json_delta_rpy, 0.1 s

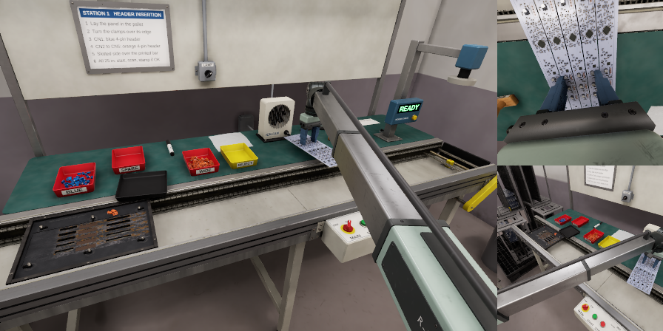R 1086 433 60, 0 0 -100, -79 62 0, 51. Camera -52 264 566, 81 31 -50, 38 -92 4

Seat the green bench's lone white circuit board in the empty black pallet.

{"arm": {"position": {"x": -20.2, "y": 6.1, "z": 9.9}, "rotation": {"roll": -0.2, "pitch": -0.2, "yaw": -2.6}, "grip": 0.50}}
